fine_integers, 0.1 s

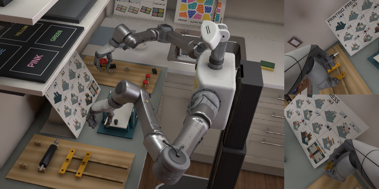R 641 -194 136, 0 -1 -100, 89 46 0, 16, tips 16 33 134, 24 66 136, 6 64 135, -11 61 131. L 498 339 213, 0 0 -100, -100 0 0, 34, tips 14 -25 134, 25 -76 136, 7 -75 135, -11 -76 132. Base. Camera 166 1439 1235, 12 -79 -60, -98 -19 6
64086,-19413,13644,16252,26802,-103,1590,1569,3316,13417,2406,6630,13599,637,6421,13489,-1117,6149,13089,49752,33859,21311,-22174,22216,38,3399,1441,-2533,13421,2470,-7556,13552,669,-7549,13524,-1139,-7634,13151,0,0,0

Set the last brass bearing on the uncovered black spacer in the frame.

61562,-16892,14263,11889,29090,-60,103,1671,6120,12406,2223,4959,12952,574,5723,13168,-1109,5744,12923,49747,33847,21309,-22171,22211,38,3396,1458,-2540,13423,2472,-7561,13555,670,-7552,13528,-1137,-7638,13148,3,0,-1
